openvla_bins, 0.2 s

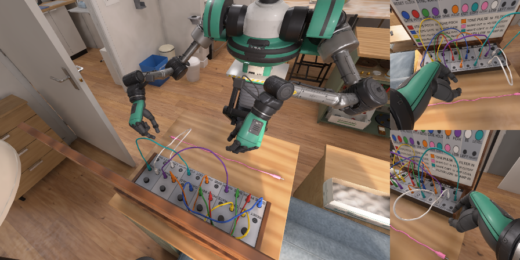R -157 13 687, 55 70 45, -40 69 -60, 7, tips 15 31 124, 16 63 125, 7 43 69, -10 40 62, -21 39 57. L 115 44 585, -34 37 87, 25 -85 46, 7, tips 15 -31 124, 15 -63 126, 6 -43 74, -9 -40 66, -21 -39 60. Base. Camera 635, -8 -67 -73

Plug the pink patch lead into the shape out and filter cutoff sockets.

131 114 138 140 111 146 18 128 128 128 128 128 128 128 128 129 128 128 129 128 128 129 147 137 133 114 149 119 19 128 128 128 128 128 128 128 128 128 128 128 128 128 128 128 128 128 128
